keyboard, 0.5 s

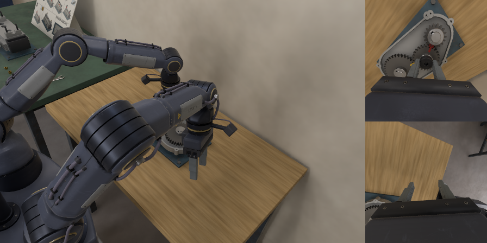R 86 644 507, 7 95 -29, -41 -24 -88, 64. L -6 718 834, 0 100 1, 5 -1 100, 33. Base. Camera 814, 4 68 74, 100 -6 0

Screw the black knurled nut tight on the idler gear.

L> e61 x33
